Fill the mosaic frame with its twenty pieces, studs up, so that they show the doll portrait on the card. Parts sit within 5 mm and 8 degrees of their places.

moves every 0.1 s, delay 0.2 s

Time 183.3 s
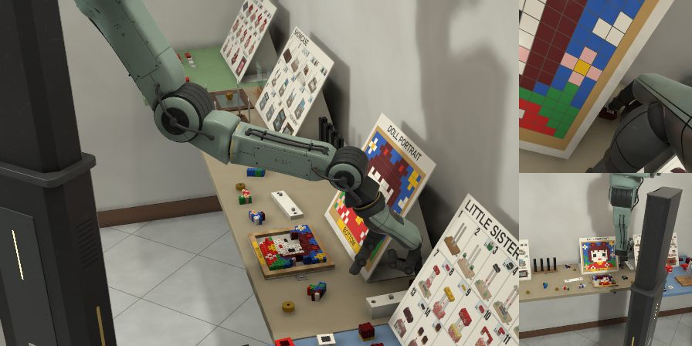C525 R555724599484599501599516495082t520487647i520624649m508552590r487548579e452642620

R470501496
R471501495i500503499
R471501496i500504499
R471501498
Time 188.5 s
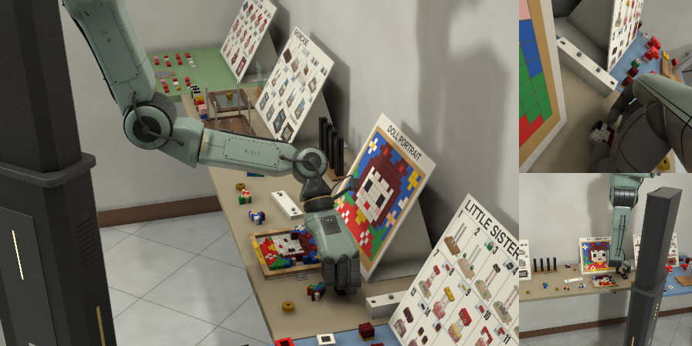C525 R533732599501600498529498404020t523529628i523584631m508553590r487548580e438647631

Rt500505500i501495500
Ri501495500
Ri500495500
Rt500497500i500499500
Rt500500499i500498499m500500499r500500499
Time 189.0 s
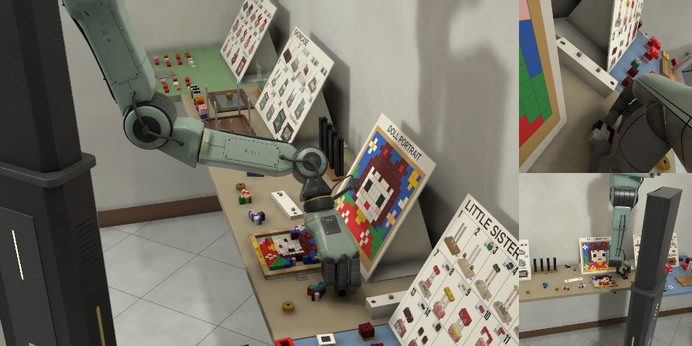C525 R534732599501600498529498404013t523533629i524578631m508552590r487548580e438647631

Rt500503499i500496498m500499496r500500496
Rt500506498i501494497
Rm500500496r500500496
Rt500506498i501493498m500500496r500500497
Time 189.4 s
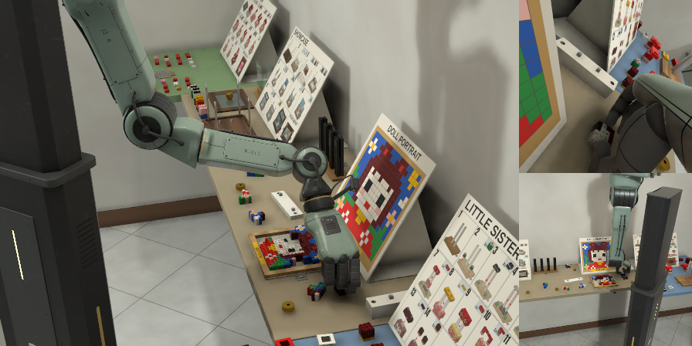C525 R534732599501600498529498404013t522533629i523578631m508552586r487548577e438647631

R500496500m500500496r500500497
R500489500m500500496r500501497
R500485504500495500500i501493497m500500496r500501497
R500486510500487500500
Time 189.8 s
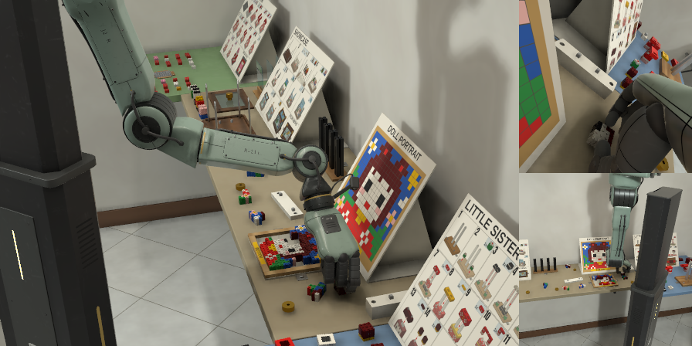C525 R534729599501600498530498405013t522533629i523577631m508552581r487549572e438648631

R499489518500478500500m500501497r500501497
R499491526500469500500
R498494529500466500500
R497496527501467499500m500501498r500501498
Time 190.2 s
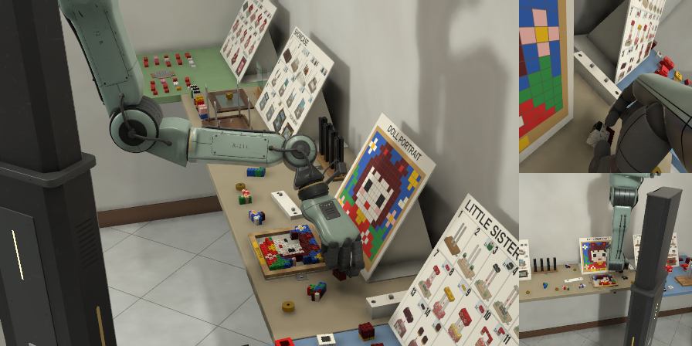C525 R534724607501600498558498419013t522533629i523577631m508553577r486550569e428650632

R497497526501469499500
R496497523501471499500
R496498521501473499500
R495499520501474499500
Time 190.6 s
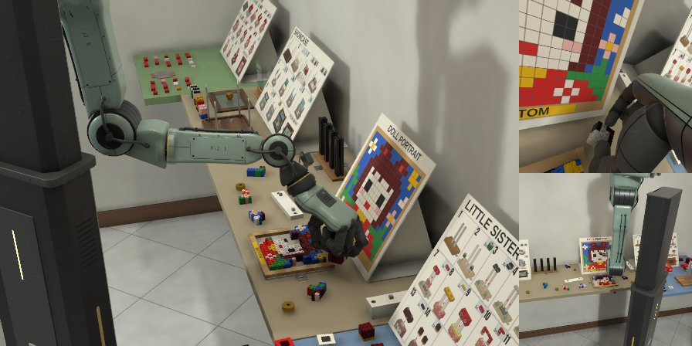C525 R532723618502600499589498455014t522533629i523577631m508554576r486551567e418651632

R495499519501474500500
R495499517501474500500
R495499516502475500500
R493500516502475500500
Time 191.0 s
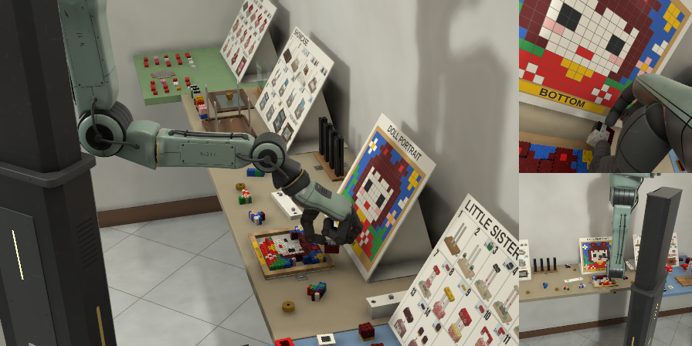C525 R530722627502600500600498494014t522533629i523577631m508554576r486551567e414651632

R493499515501474500500
R492500515501474501500
R491500515501472501500
R490500514501470501500
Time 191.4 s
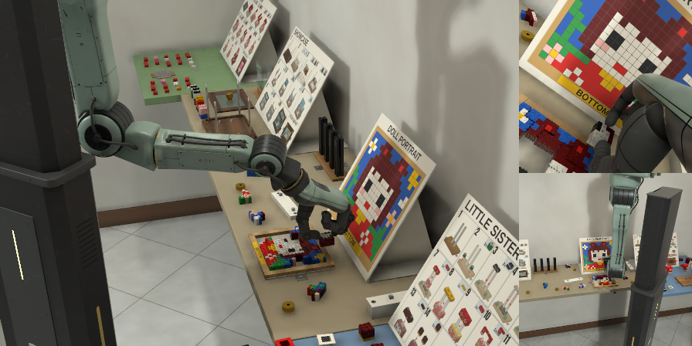C525 R527722635502600501593498538014t522533629i523577631m508554576r486551567e416651632

R488499514501467501500
R486500514501463501500
R485500512501462501500
R484500511501461501500
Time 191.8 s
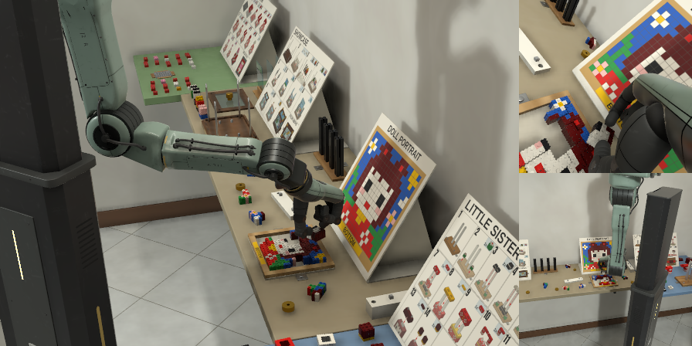C525 R522722640501600501566498575014t522533629i523577631m508554576r486551567e422650630

R483500508501462502500
R483500506501463502500
R485501504501466502500
R488501502500470502500
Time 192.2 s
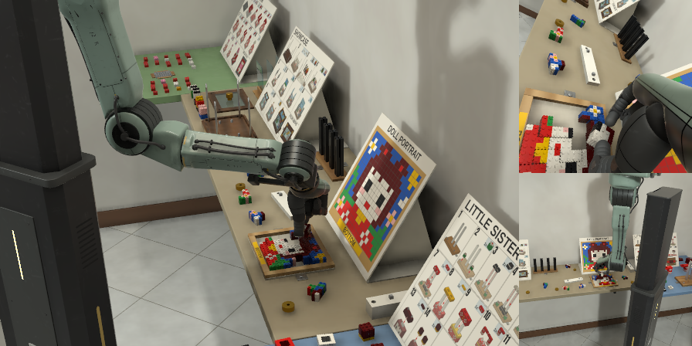C525 R514722645500600502508498600014t522533629i523577631m508554576r486551567e433649628

R492503501500478502500
R495507500500487502500
R498507500500494501500
hold
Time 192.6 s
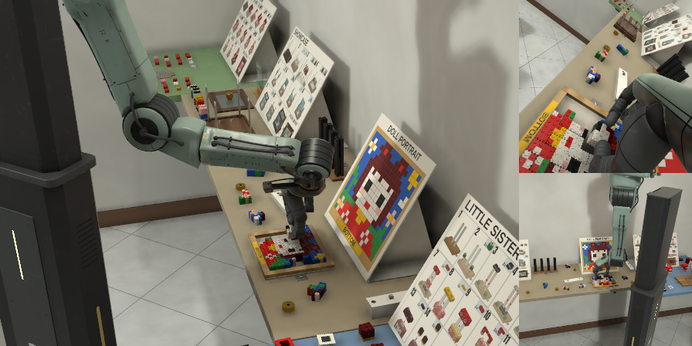C525 R511724645498600502480498598014t522533629i523577631m508554576r486551567e441647628

hold
R500500500500500502500
R502501500498500509500
R505502499496501516500
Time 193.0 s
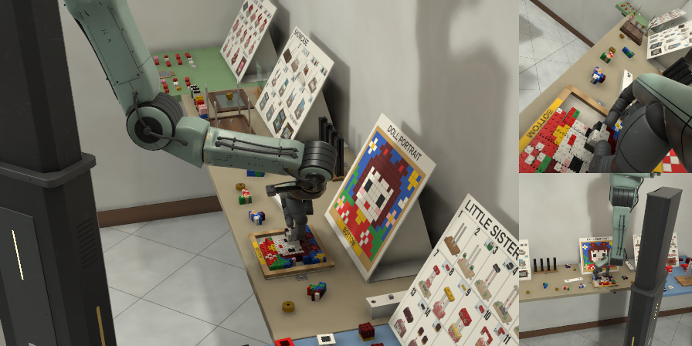C525 R510724645497600502479498598014t522533629i523577631m508554576r486551567e442646628

R505501499496501514500
hold
R499502501500500501500
R498505501
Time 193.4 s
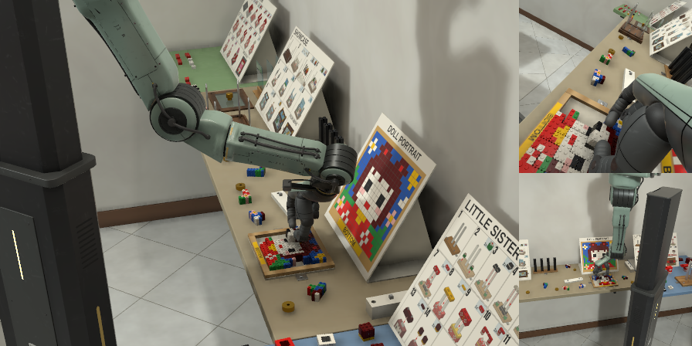C525 R512725645479598497480498598014t522533629i523577631m508554576r486551567e454642627

R500505500
hold
R502501499
R503500499
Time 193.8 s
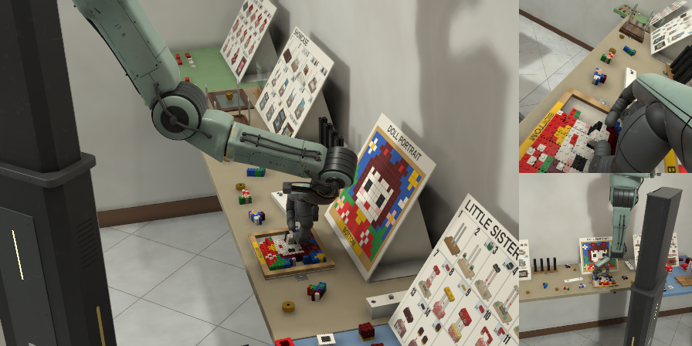C525 R511727645479598498480498598014t522533629i523577631m508554576r486551567e455641627

R503499499
hold
R499501500501500495500
R497501499503500487500
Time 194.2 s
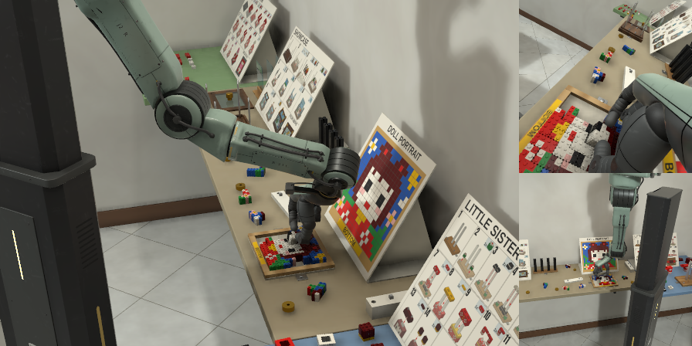C525 R512727644479598498480498598014t522533629i523577631m508554576r486551567e456641627

R496501499503500486500
R497501500502500491500
R499504500
R500507500
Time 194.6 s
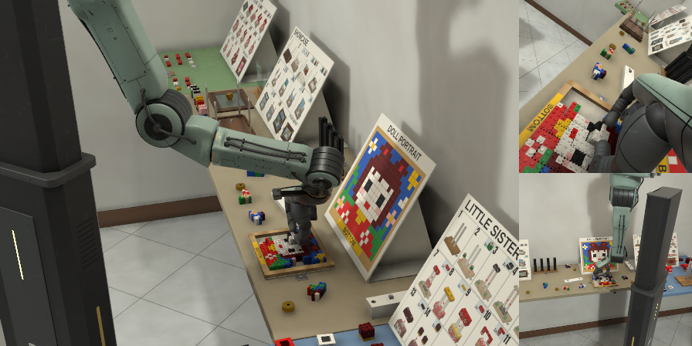C525 R512727644496600501480498598014t522533629i523577631m508554576r486551567e445645627

R500506500
R499503500
hold
hold
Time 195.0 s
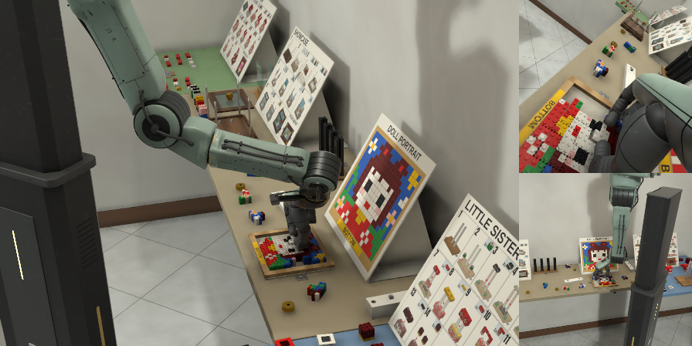C525 R512730644496600501480498598014t522533629i523577631m508554576r486551567e445645627

hold
hold
Rt500504498i501495498
Rt500501499i500499499
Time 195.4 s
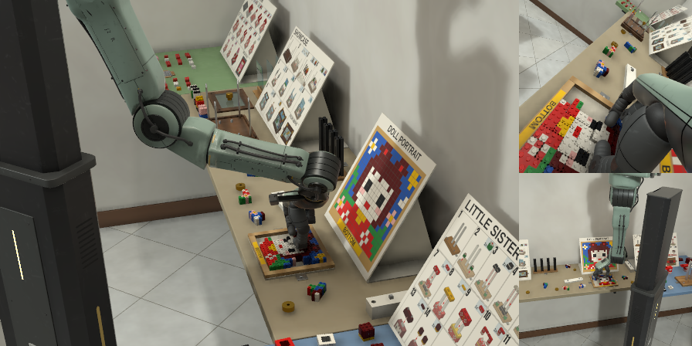C525 R512730644496600501480498598014t522533629i523577631m508554576r486551567e445645627

Rt500499500i500501500
hold
Rt500498500i500501500
Rt500497500i499505500m500499505r500498505
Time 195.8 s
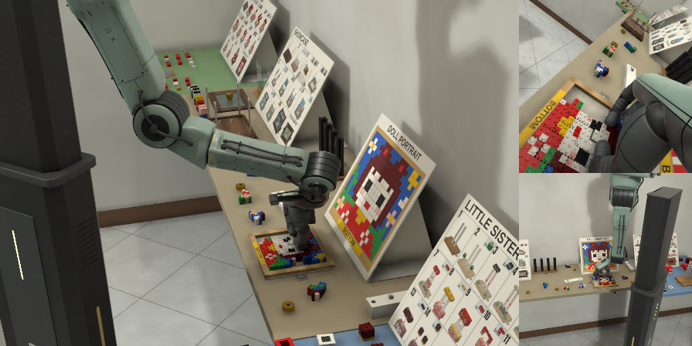C525 R511730644496600501480498598015t522532629i523578631m508554576r486551567e445645627

Rt500494500i499508500m500499507r500497507
Rt500491501i499509499m500500507r500497508
Rt499494500i499507499m500500507r500500507
Rm500500506
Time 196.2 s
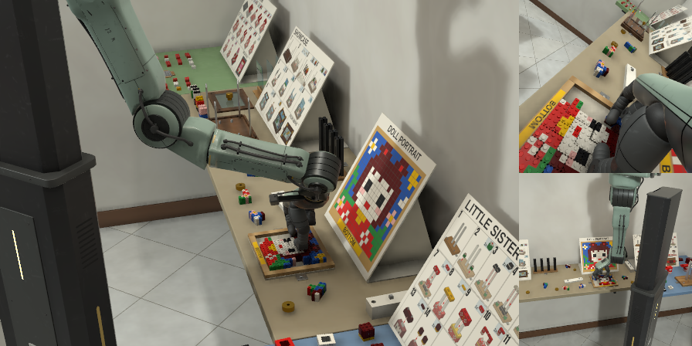C525 R512730644496600501480498598025t522525630i522586631m508553582r487548574e445645627

Rt500500499m500500505r500501503
Rm500500503
R500498500
R500490501
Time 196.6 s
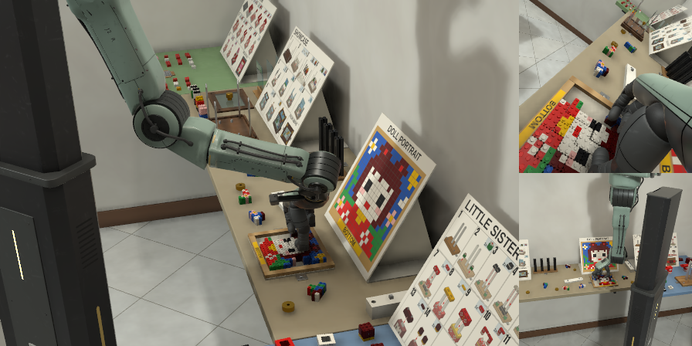C525 R512730644496600501480498598029t522523629i522590630m508553589r487549579e445645627

R502482503
R508476509500504500500
R514473517500510500500
R519472525500517500500
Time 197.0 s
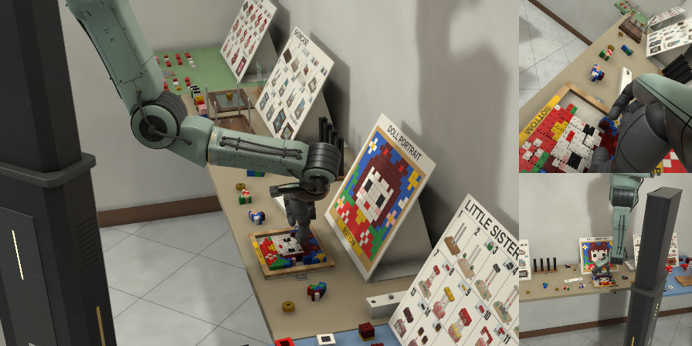C525 R513722646497600501482498598029t522523629i522590630m508553590r487549579e443646628

R522473531500522500500
R524474535501527499500
R524475537501530499500
R520478535501530499500
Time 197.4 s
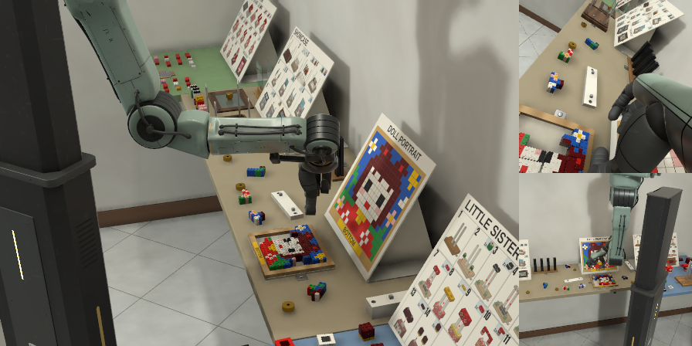C525 R523710659497600502515499599029t522523629i522590630m508553590r487549579e440647631

R516481532500530499500
R512484529500529499500
R508487525501527498500
R505489522501526498500
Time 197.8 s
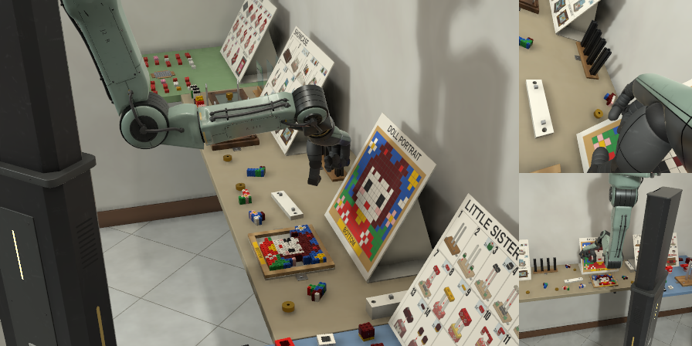C525 R531701673498600502557499582029t522523629i522590630m508553590r487549579e434649635

R502490518500526499500
R498491515500525499500
R496492514500524499500
R494494512500524499500
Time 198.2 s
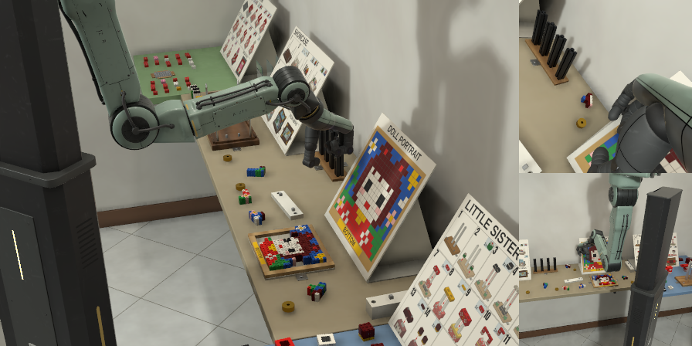C525 R532697682500600503584498554029t522523629i522590630m508553590r487549579e427650637

R491495510499525499500
R488496509499525500500
R485497507500526500500
R482498504500527500500
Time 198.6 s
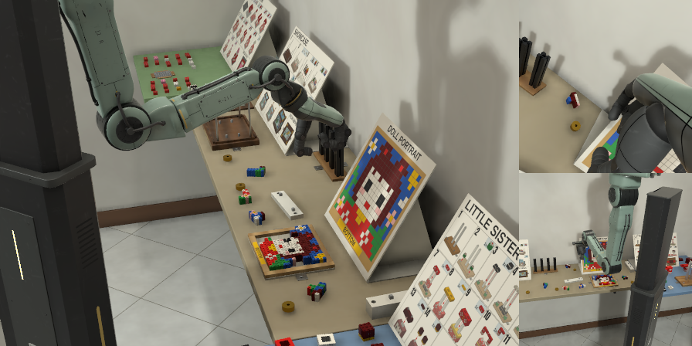C525 R529694686502600502598498518029t522523629i522590630m508553590r487549579e422650638

R479499502500527500500
R475502500499528501500
R471506497499529501500
R466510494499531501500
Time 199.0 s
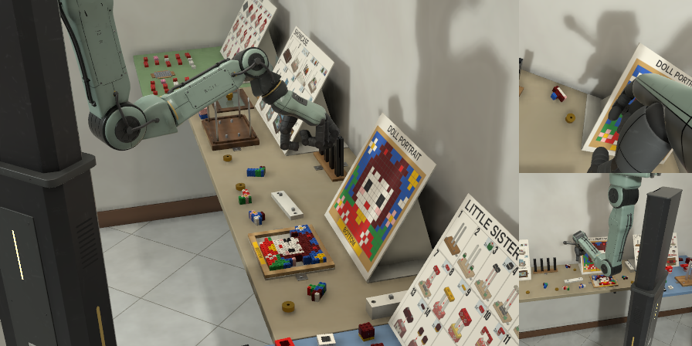C525 R519694687503600501597498476029t522523629i522590630m508553590r487549579e419651638

R461515491499532502500
R459520489499532502500
R459527487500530502500
R464532487500527502500
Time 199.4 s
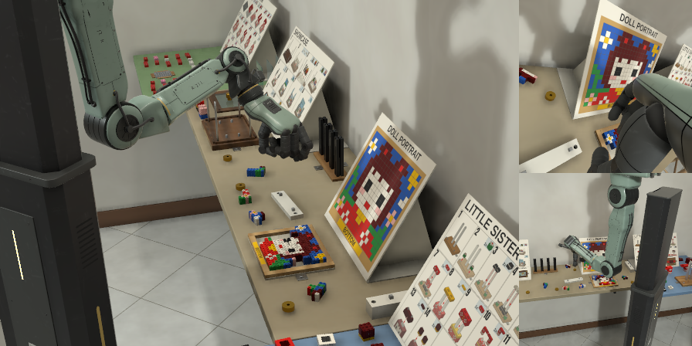C525 R503700684503600499575497434029t522523629i522590630m508553590r487549579e417651638

R471535489499522502500
R479535492499517502500
R486533494500513502500
R492529497500508502500
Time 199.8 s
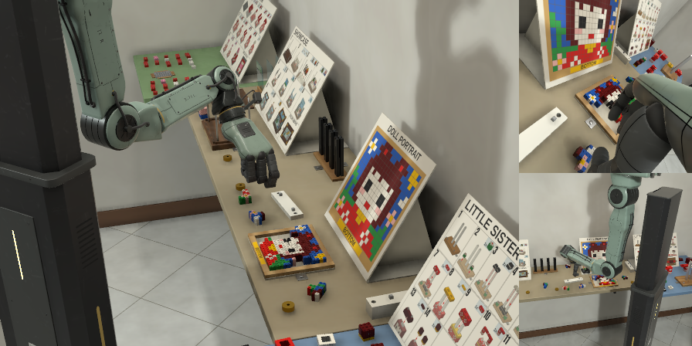C525 R490714679503600498548497412029t522523629i522590630m508553590r487549579e416651638

R496524499
R499517499500501501500
hold
R499501500
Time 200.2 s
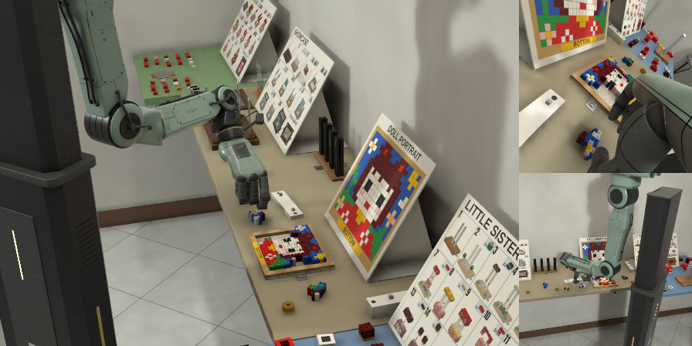C525 R487725679501600498541498409029t522523629i522590630m508553590r487549579e418650640

R499500500
hold
R500503500
R500508500
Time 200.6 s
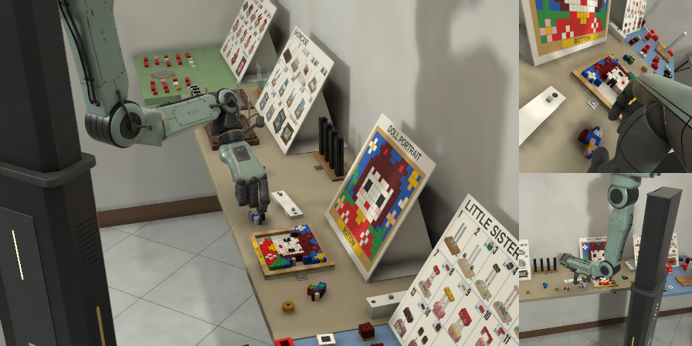C525 R487725679501600498541498409029t522523629i522590630m508553590r487549579e418650640

R499512500
R500512500
R500510500
R500507500
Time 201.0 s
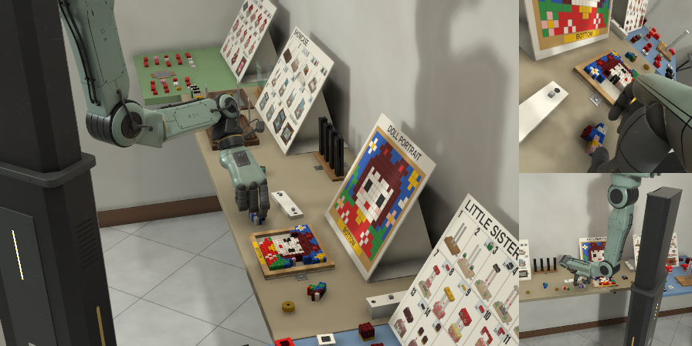C525 R487730678501600498541498409029t522523629i522590630m508553590r487549579e419650641

R500503500
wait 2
R500500500t500502500i500497500
Rt500504500i500495500
hold
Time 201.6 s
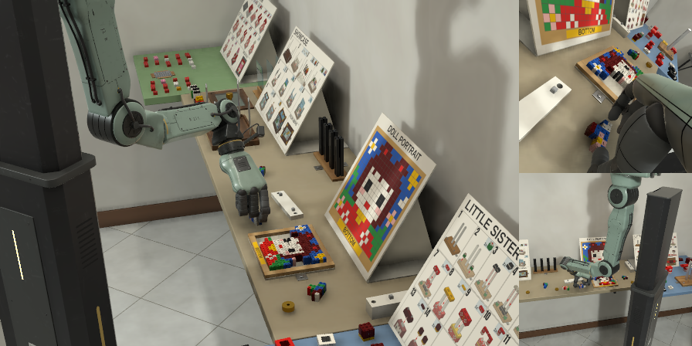C525 R487732678501600498541498409028t522523629i522589630m508553590r487549579e419650642

Rt500505500i500495500
Rt500501500i500499500
Rt500503499i500497499m500500498r500500499
Rt501505498i501494498m500499496r500500496
hold
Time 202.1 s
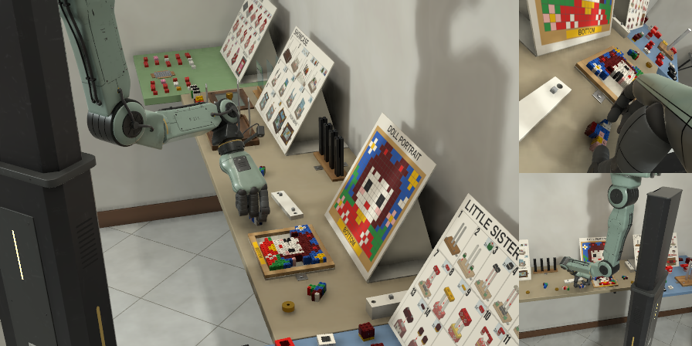C525 R487732679501600498541498409025t522526629i522586631m508553589r487549579e419650642

R500497500t500507498i501493498m500500496r500500496
R500491500m500500496r500500497
R503483500500498500500m500500496r500500497
R508477500500495500500m500500496r500501497
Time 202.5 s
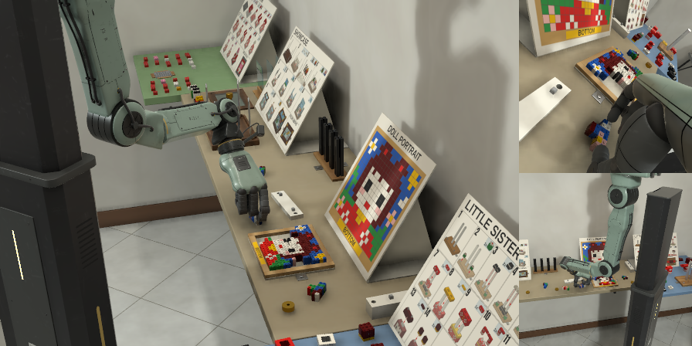C525 R487730678501600498541498409024t522526629i522586631m508552584r487549574e418650641

R517474499500491500500
R529475498500486500500m500500496r500501497
R540476495500482499500
R547477490500478499500m500501497r500501497
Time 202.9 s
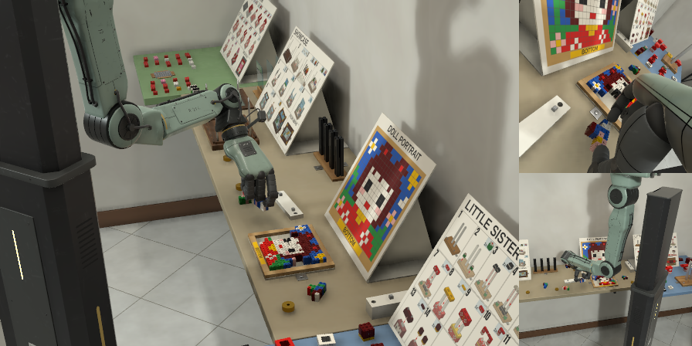C525 R495719678501600499553499415024t522526629i522586631m508552579r487550571e418651639

R546479483500476499500
R540483476501476498500
R534487472501476498500
R524491469500478498500
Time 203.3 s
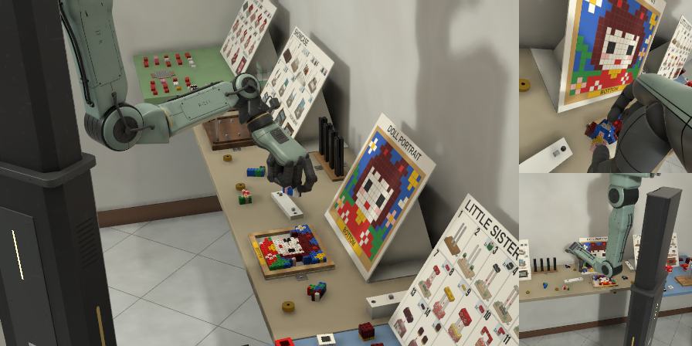C525 R514710671501600500579499439025t522526629i522586631m508553576r486551568e417651636

R516494467500480498500
R511497466500480498500
R506499466501482498500
R500501466501484499500
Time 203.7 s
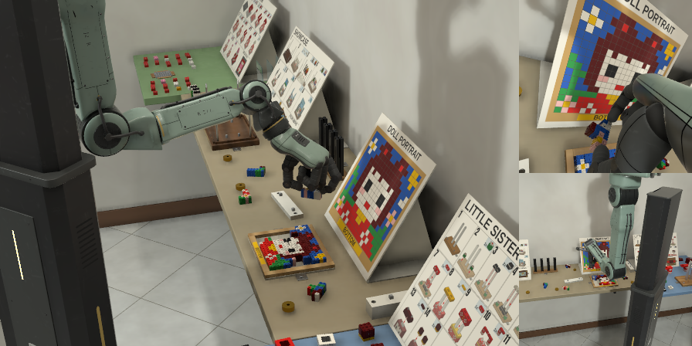C525 R523707656501600501595499468025t522526629i522586631m508553576r486551568e411651632

R498503466500485499500
R496504466500486499500
R493507466500487499500
R490509466500487499500
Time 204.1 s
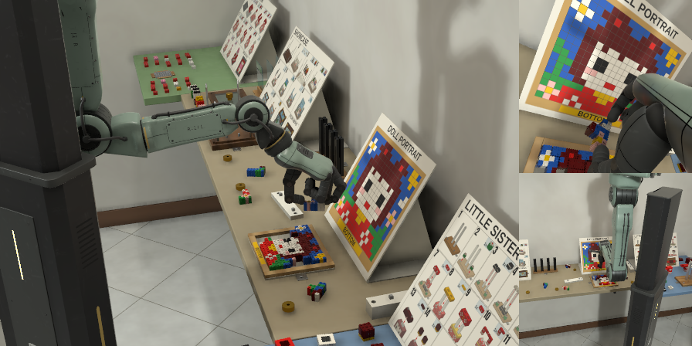C525 R522708641502600502600498491025t522526629i522586631m508553576r486551568e404651632

R489512467499487500500
R487517467499487500500
R488521472500488500500
R491524481500491500500
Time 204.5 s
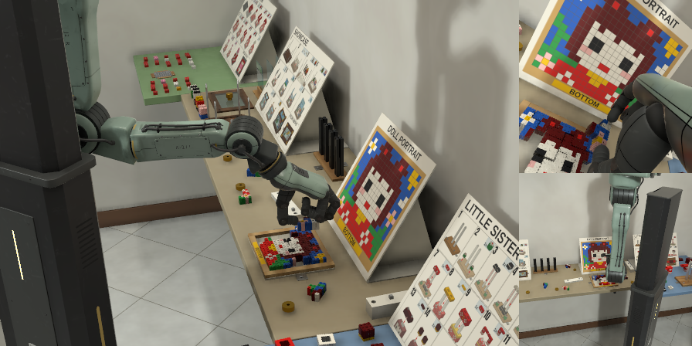C525 R517714626502600503599498512025t522526629i522586631m508553576r486551568e402651635

R495522489499494500500
R498518496
R499512499
hold
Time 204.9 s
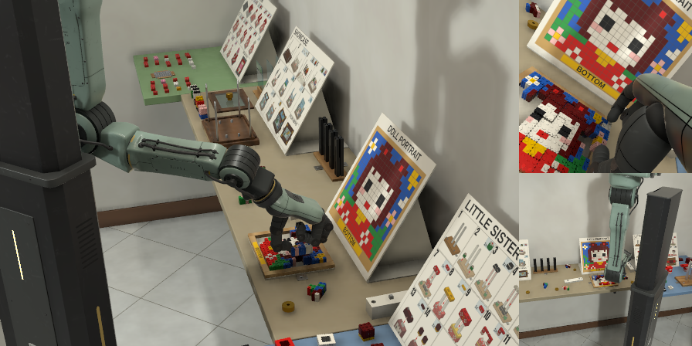C525 R514723621502600503598497521025t522526629i522586631m508553576r486551568e404651635

hold
R500500500
hold
R500501500501500500500
R500501500502501500500
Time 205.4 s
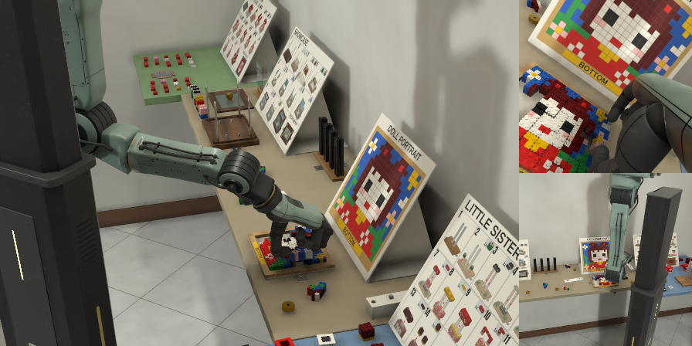C525 R514725621502600503598498521025t522526629i522586631m508553576r486551568e404651635

R500502499502502500500
R500503499
R499504500
R499506500
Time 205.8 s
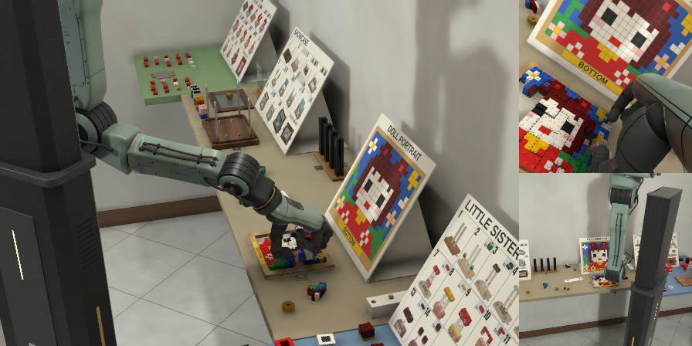C525 R514725620502600505598497519025t522526629i522586631m508553576r486551568e405651635

R499506501
R500503502
R500502503
hold
